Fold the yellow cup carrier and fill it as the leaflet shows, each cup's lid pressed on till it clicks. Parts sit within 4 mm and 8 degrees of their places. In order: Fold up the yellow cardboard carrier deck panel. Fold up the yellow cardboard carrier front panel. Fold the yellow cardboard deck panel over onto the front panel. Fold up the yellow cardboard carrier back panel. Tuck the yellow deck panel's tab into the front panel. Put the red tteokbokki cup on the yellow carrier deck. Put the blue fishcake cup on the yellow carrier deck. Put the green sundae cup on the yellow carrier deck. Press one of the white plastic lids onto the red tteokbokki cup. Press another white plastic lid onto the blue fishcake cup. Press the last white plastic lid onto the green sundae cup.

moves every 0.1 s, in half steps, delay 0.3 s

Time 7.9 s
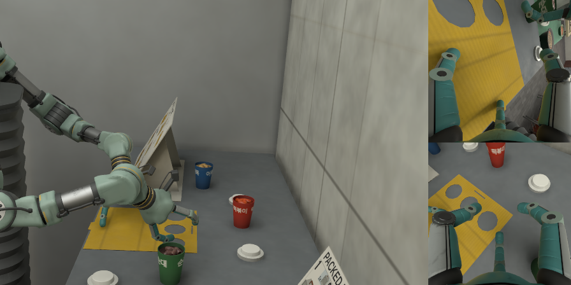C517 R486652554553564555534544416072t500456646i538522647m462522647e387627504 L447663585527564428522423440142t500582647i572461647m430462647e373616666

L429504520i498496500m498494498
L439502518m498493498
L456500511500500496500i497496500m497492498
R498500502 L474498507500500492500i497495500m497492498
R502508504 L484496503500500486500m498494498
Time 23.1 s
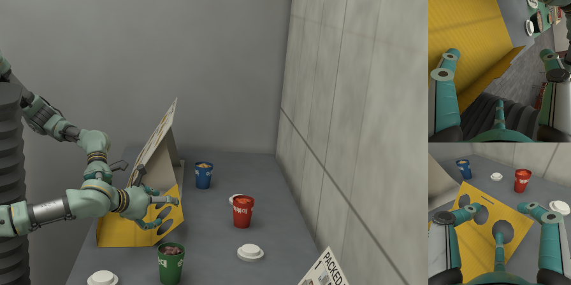C517 R473649572563535569552547429073t500456646i538522647m461522646e369636510 L424662592520558421516418445142t500582647i571460647m429459647e356622679

Li502488496
hold
Li502487496
R492496498498496500500
R478492493496490500500
R458488487490480502500 L496504498
R439484482486472504500 L496496496
R425482477482466507500e503466416 L498474490
R417480475480462507500e505460412 L499442484i501489497
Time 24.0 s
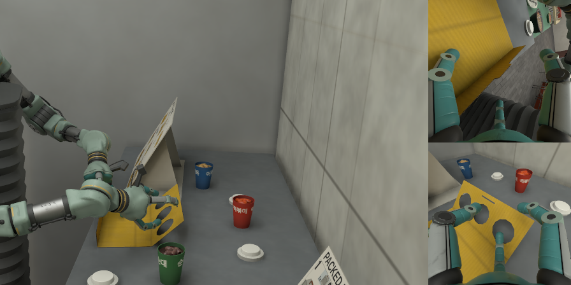C517 R471648572561536571555546430073t500456646i538522647m461522646e368635506 L424662592520558421516418445142t500582647i571459646m429459647e356622679

R411478475480458509500e509452412 L499428484
R413476477480456509500e517446413 L500438494i500505502
R415480475480458509500e521444421 L498462502498498504500i499510503
R421484477480460507500e524444431 L504480508496494510500i499510503
R417492471484468505500e500452438 L510488508493490518500
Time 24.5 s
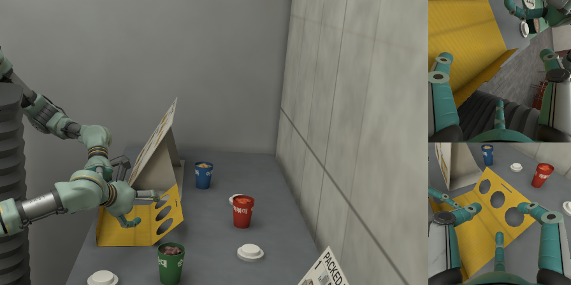C517 R455646567540548578569540440073t500456646i538522647m461522646e369627488 L425654589519558420518418445142t500582647i572447643m429459647e359619681

R403498461490480504500e456464439 L518490509489486528500i499503501
R391514462496490502500e420478451 L522490507487482534500
R393530474e407492469 L524490509487478538500
R418542501e428508496 L522492507487478536500
R455548530e467526523 L518496507489480532500
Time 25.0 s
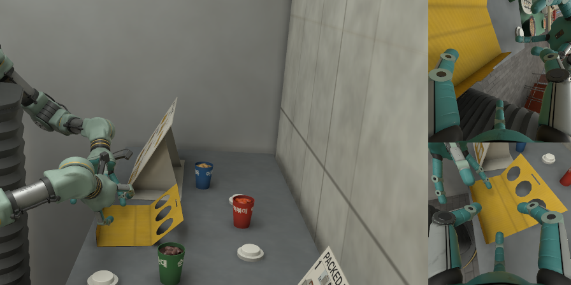C517 R436644561520558579580537453073t500456646i538522647m461522646e364617474 L427650591517556419531419450142t500582647i572458646m429459647e361618680

R488542550e501534540 L514508508491486526500
R510528556e522536545 L510522506
R514514546 L506532504
L500540502500498502500
R500500512 L498536500
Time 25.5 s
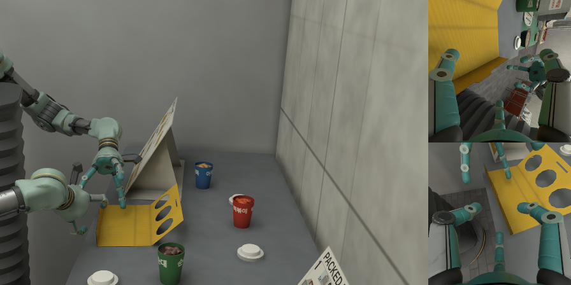C517 R424653563519558579580537454073t500456646i538522647m461522646e356622477 L431650592515553417556426462142t500582647i571459647m429459647e363619677

hold
L496510500500500500500
Li502496499
hold
Li503494498
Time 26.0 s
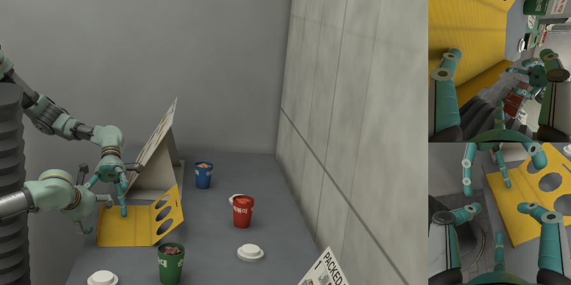C517 R425654568519558579580537453073t500456646i538522647m461522646e357624480 L432656592515554417557427463142t500582647i569463648m429459647e362620675

R500498500 Li504493497
R508498502 Li505492497
R518498503 Li506491496
R524498505498504506500 Li506491496
R526496505498508510500 Li506490496
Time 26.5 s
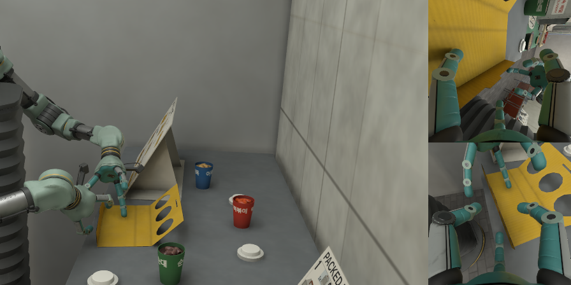C517 R426654568519558579580537453073t500456646i538522647m461522646e358624480 L432656592515554417557427463142t500582647i568463648m429459647e362620676

R528498503499512516500 Li507490496
R530500503501516518500m501500500 Li507489495
R532504503501516520500 Li508489495
R532506503499518518500 Li508489494
R530510503499518518500 Li508488494
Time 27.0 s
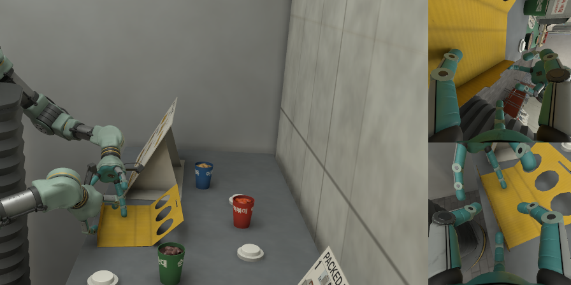C517 R431655569519560578576542450073t500456646i538522647m461522646e363624483 L432656592515554417557427463142t500582647i569462648m429459647e362620676

R528512503499518518500m502501500 Li509488494
R526516501499518520500 Li509488494
R526518501499520520500 Li509488493
R524520499499520522500m502502501 Li509487493
R520522499501522522500m501503501 Li510487493
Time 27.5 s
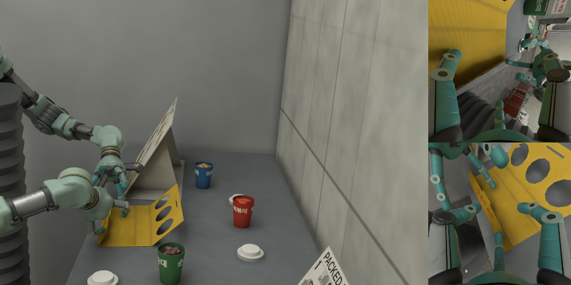C517 R438657569520563575562552441072t500456646i538522647m462521646e368626487 L432656592515554417556426463142t500582647i569461648m429459647e362620675

R516520499501520520500e505512526 Li510487493
R512520500501516516500m500504500e501512524 L494508502498500502500
L490508500502504496500
L484506501506506488500i510487492
R500502500498502500500m499504500 L480510501507508482500i511487492
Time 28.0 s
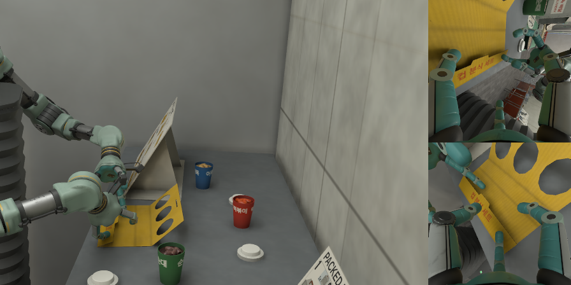C517 R442661569520566572544560433071t500456646i538522647m463521647e369628491 L432656592515554417556426463142t500582647i570460647m429459647e362620675

L480512501507508478500
Rm498506501 L480516503509508476500i509488493
L482516505509510476500i509489494
Rm497507501 L482518505509510478500
L484520505509508478500i508491494
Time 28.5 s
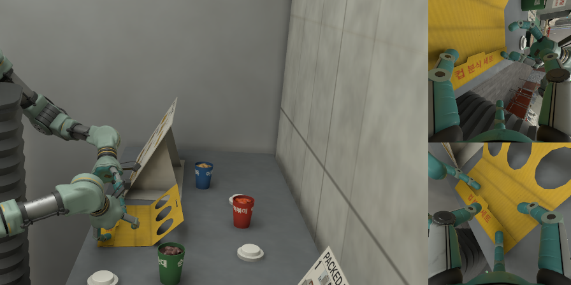C517 R443663568520567571539561431070t500456646i538522647m464520646e370628492 L430657591518555418545422457142t500582647i572457646m429459647e359621677

Rm496507501 L484520505509508476500i507491494
L486520504509508478500i507492494
Rm495508501 L488516504507506484500e486510500
Li505493496e492508498
hold
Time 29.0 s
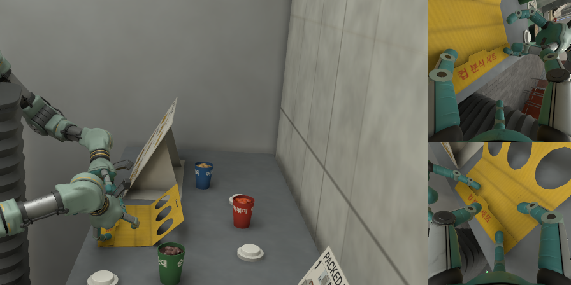C517 R443663569520567571539561431071t500456646i538522647m464520646e370628492 L427660591523557421527418449142t500582647i573456645m429459647e356622679

Rm494509500 L498502504500500502500i503494497
Li503494498
Li502495498
R500490500m494509501 L498504504i502495498
R502468496m494510501 L498508502i502495498
R510440494m494509501 L498510502i501496499
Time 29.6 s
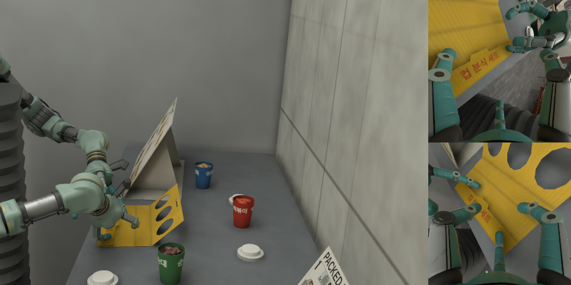C517 R443663569520567571539561431071t500456646i538522647m463521646e370629492 L426661592524557422521418446142t500582647i574457645m429459647e355623679

R520414493 L498512502
R532418497504502492500m499502500
R540442503507508480500m501499500e510502512 L498510500i500494498
R548472508509512470500m504494500e483522531 Li500493498
R558492512511516462500m504493499e472534549
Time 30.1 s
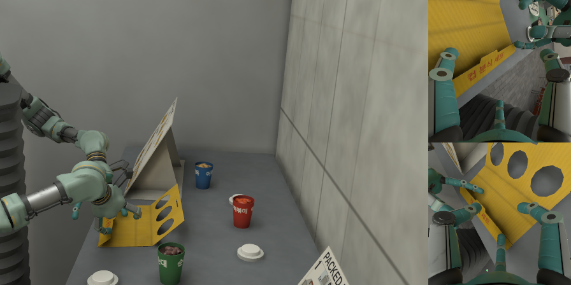C517 R446651568522567571540561431078t500456646i538522647m457530647e375625489 L426662592525558422521418446142t500582647i573460646m429459647e354623679

R569500514513518458500e474538557 Li500492498
R573506516513518458500m502497500e476538563
R571506516511518460500e482534567 Li500491498
R567504516511518462500m501499500
R559502514509516466500 Li499491499
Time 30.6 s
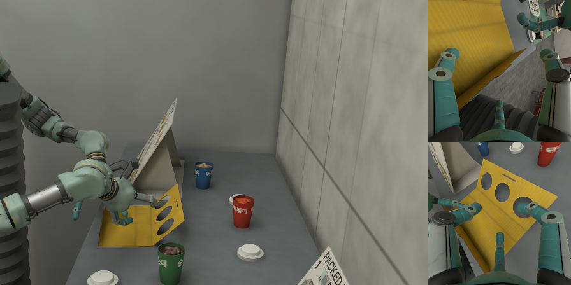C517 R459648570544552573548555431073t500456646i538522647m461523646e371631497 L426662592526558423520418446142t500582647i572460646m429459647e354623679

R546502510507512472500
R532502507505508482500 Li499490499
R518500503504504490500
Li499490498
hold
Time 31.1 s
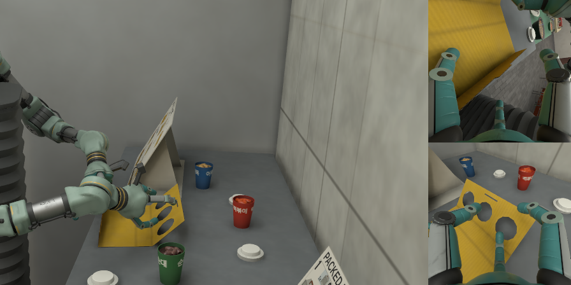C517 R472649573562536570553547430072t500456646i538522647m462522646e369635508 L426662592526558423520418446142t500582647i572460647m429459647e354623679

hold
hold
R510504506 Li499490498
R524512513 Li498489497
R537518519
R541516521
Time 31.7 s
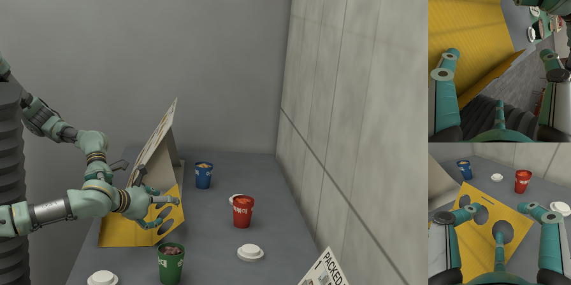C517 R473649573563534570553547430072t500456646i538522647m462522646e370635509 L426662592526558423520418446142t500582647i572460647m429459647e354623679

R531504517
R516486513498502500500
R498466506
R482452501e492504498
R470446495500500500500 Li498489499
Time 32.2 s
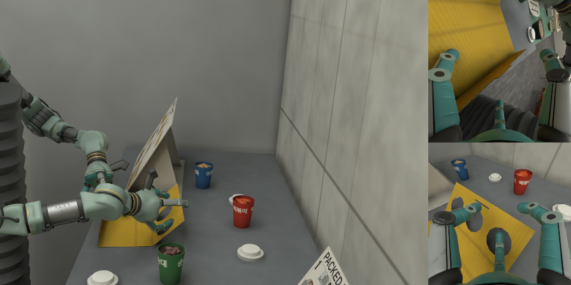C517 R480651576563534570553547429072t500456646i538522647m462522646e376635513 L426662592526558423520418446142t500582647i571459646m429459647e354623679

R464446495
R460450495
R456454493
R450460492
R448464492
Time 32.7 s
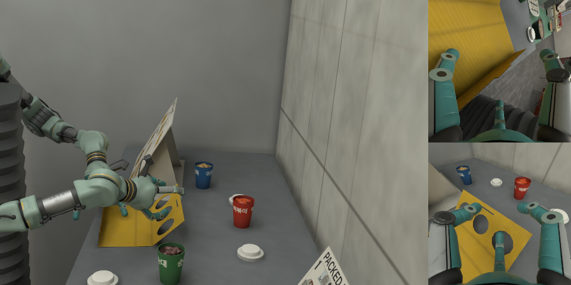C517 R475641576563535569553547429072t500456646i538522647m462522646e373635511 L426662592526558423520418446142t500582647i571459647m429459647e354623679

R448470494
R452476494e466504491
R466484495
hold
R494496500
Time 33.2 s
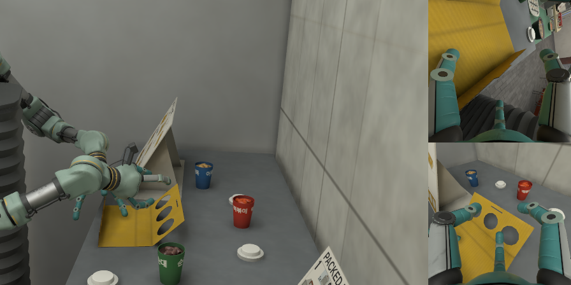C517 R464634574563535569553547429072t500456646i538522647m462522646e366636507 L426662592526558423520418446142t500582647i571459647m429459647e354623679

hold
hold
R510516498
R524534495
R540556493 Li498490497
R548566492
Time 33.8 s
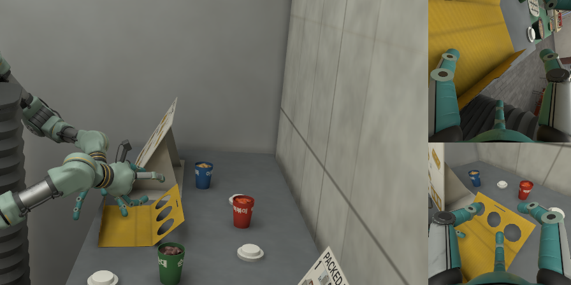C517 R462634574563535570553547429072t500456646i538522647m462522646e364636507 L426662592526558423520418446142t500582647i571459647m429459647e354623679

R544564493
R536554495 L494508498
R522532495
R510514498
Li498489499
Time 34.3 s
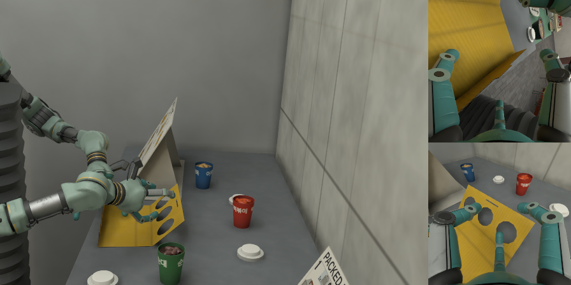C517 R471647573563534570553547429072t500456646i538522647m462522646e368635508 L426662592526558423520418446142t500582647i571459646m429459647e354623679

hold
hold
R512506508 Li497490499
R529512515e527500525
R541518521e537500533
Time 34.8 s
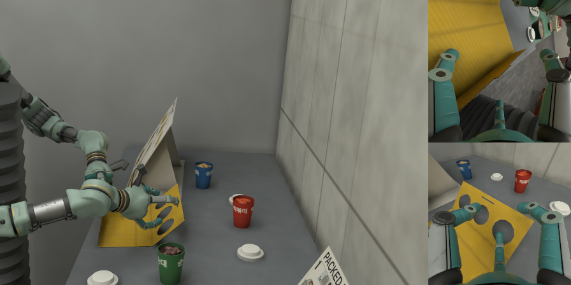C517 R473649573563534570553547429072t500456646i538522647m462522646e369635508 L426662592526558423520418446142t500582647i572459646m429459647e354623679

R545516522
R541502519
R532482513
R510464506
R486454500
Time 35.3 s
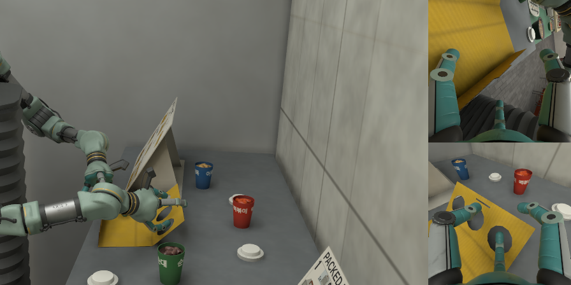C517 R480652576563534570553547429072t500456646i538522647m462522646e376635513 L426662592526558423520418446142t500582647i571459647m429459647e354623679

R466450495
R454450494
R450452494m504499500
R448452494e466506487
R446454494m506498500 Li497490498
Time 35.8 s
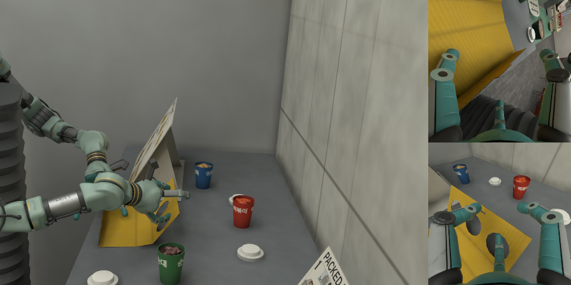C517 R478644576563535569553547429074t500456646i538522647m459523647e375635511 L426662592526558423520418446142t500582647i571459647m429459647e354623679

R444458494m507497500
R444466492m508497499
R448476492m502499500
R464486495m499500500
R480492499m498501500
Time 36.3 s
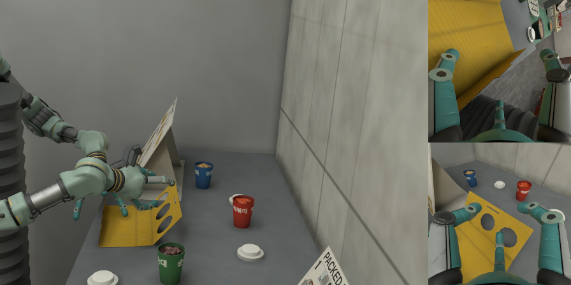C517 R467635575563535569553547429071t500456646i538522647m464521647e367636507 L426662592526558423519418446142t500582647i571459646m429459647e354623679

Li496490499
hold
Rm499500500
Li496490499
R504508498
R516522497
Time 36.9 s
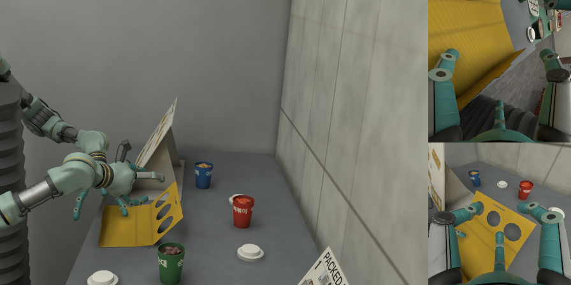C517 R462633574563535570553547429072t500456646i538522647m462522647e364636506 L426662592526558423519418446142t500582647i571459646m429459647e354623679

R530542495
R542556495502498500500
R544560493e524498511
R540554493
R528538495
R516520497 Li496490499
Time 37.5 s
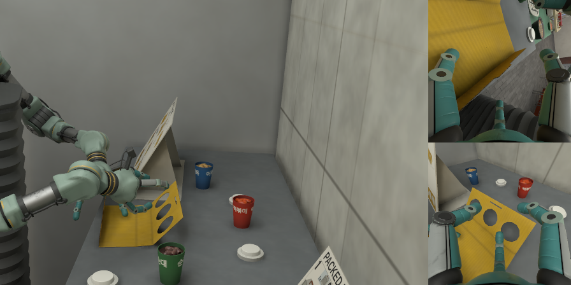C517 R467641574562534570553547430072t500456646i538522647m462522647e367635506 L426662592526558423519418446142t500582647i571459646m429459647e354623679

hold
hold
hold
Li495490499
R500498502
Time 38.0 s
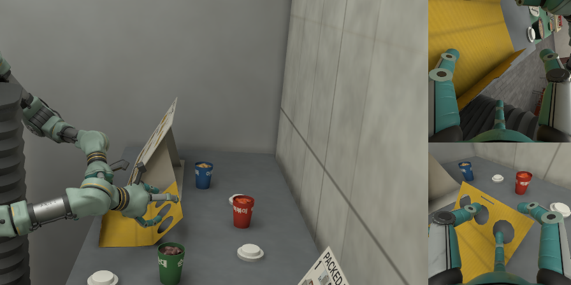C517 R472647573562534570553547430072t500456646i538522647m462522647e369635508 L426662592526558423519418446142t500582647i571459647m429459647e354623679

R512504508
R529510515
R541516521498500500500
R543514523
R527496517
R506474510
R484454503
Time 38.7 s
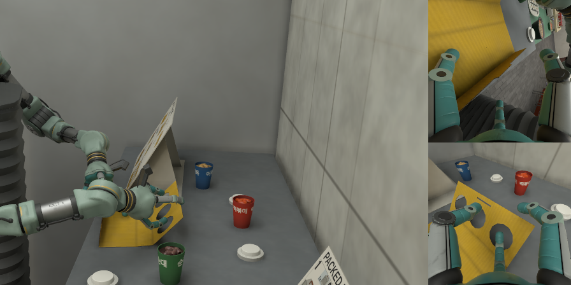C517 R478650576562534570553547430072t500456646i538522647m462522647e375635511 L426662592526558423519418446142t500582647i571459646m429459647e354623679

R470446497
R460444495
R454448494e474504487
R448454492
R444460492
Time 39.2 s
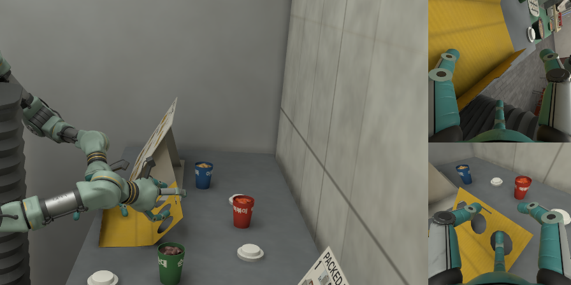C517 R476642576562535570553547429072t500456646i538522647m462522647e375634509 L426662592526558423519418446142t500582647i571459646m429459647e354623679

R444466492
R448472494
R464484495
R480492499
R492496500
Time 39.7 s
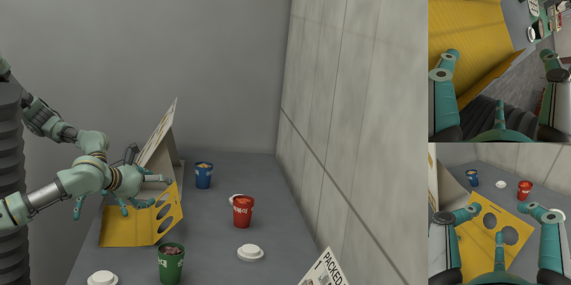C517 R465634575562535570553547429072t500456646i538522647m462522647e367635506 L426662592526558423519418446142t500582647i571459646m429459647e354623679

hold
hold
R510514498
R522532495
R536550493
R542560493e520500513 Li495490500
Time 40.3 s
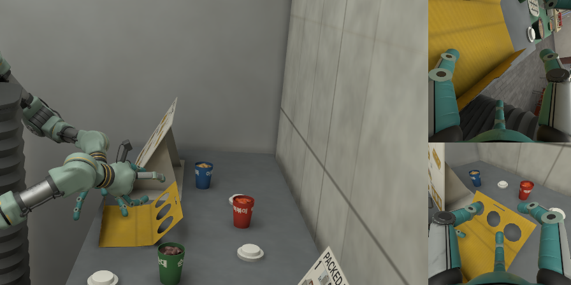C517 R462633575562535570553547429072t500456646i538522647m462522647e365635505 L426662592526558423519418446142t500582647i571459646m429459647e354623679

R542558493
R534548493
R520528495
R508512498
hold
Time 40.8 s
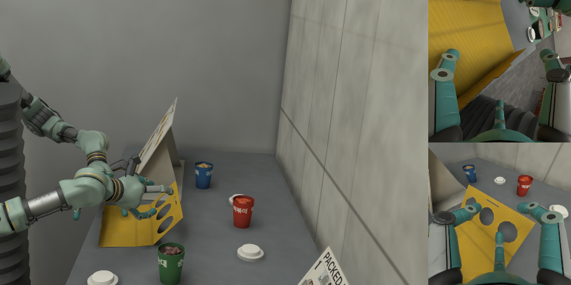C517 R470644573562535570553547430072t500456646i538522647m462522647e369635506 L426662592526558423519418446142t500582647i571459647m429459647e354623679

Li496490498
hold
hold
R512508504
R524516509
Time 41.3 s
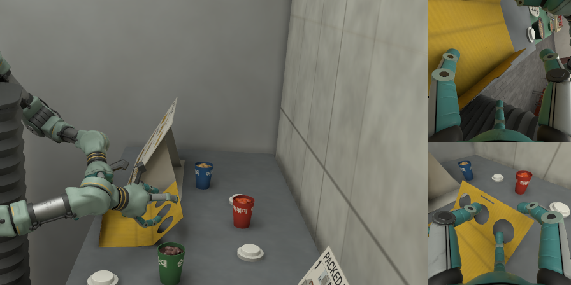C517 R472647573562535570553547430072t500456646i538522647m462522647e370635507 L426662592526558423519418446142t500582647i571459647m429459647e354623679

R537520515500500498500
R541518519
R543510525
R541500529
R539494529500500500500
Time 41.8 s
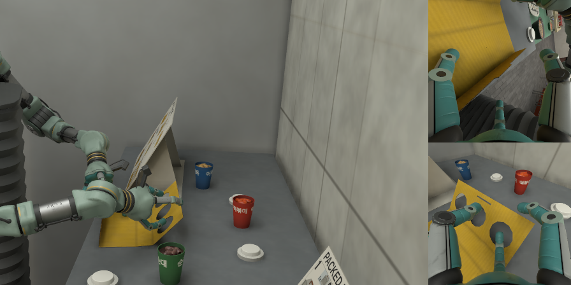C517 R477650575562534570554547430072t500456646i538522647m462522647e374634509 L426662592526558423519418446142t500582647i571459646m429459647e354623679

R533494525
R519490515
R502486508e506500512
R482478499e488506500
R468470495
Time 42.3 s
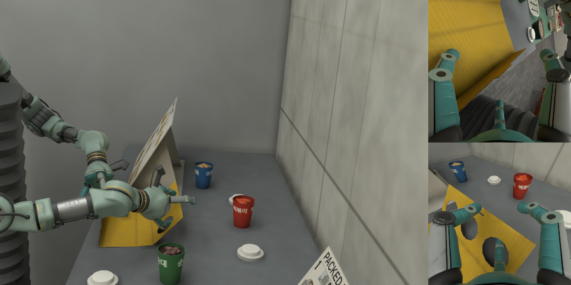C517 R485650580562534570554547430072t500456646i538522647m462522647e382633514 L426662592526558423519418446142t500582647i571459646m429459647e354623679

R456464493
R452460492
R452458492
R454456494
R454456494
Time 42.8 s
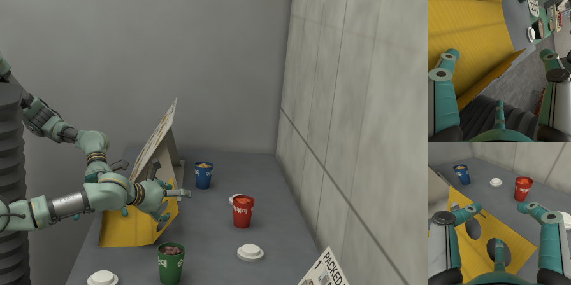C517 R479645579563534570554547430072t500456646i538522647m462522647e377634512 L426662592526558423519418446142t500582647i571459646m429459647e354623679

R452458494
R450466494
R454472496m503498500
R468482497e478504499
R482488499
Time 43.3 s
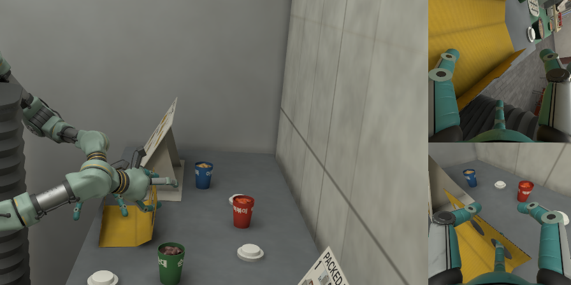C517 R469637578563534570553547429074t500456646i538522647m460524647e370635508 L426662592526558423519418446142t500582647i571459646m429459647e354623679

Rm504496499
Rm505496499
Li495490500
Rm505496499
Rm505495500
